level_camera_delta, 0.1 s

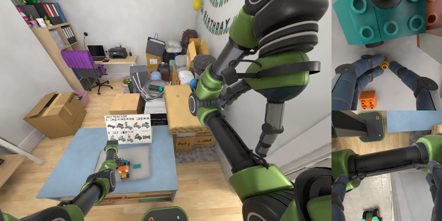R 180 202 173, 0 100 0, -8 0 100, 126, tips 0 -75 146, 12 74 147, -12 74 147. L -405 986 339, 0 100 0, -11 0 -99, 7, tips 0 12 146, 12 -13 147, -12 -12 147. Base. Camera 1794, 0 70 72, 100 0 0

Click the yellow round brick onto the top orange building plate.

R500500500 L500501500500500500493t500493496i500505497m500506497 B500500500
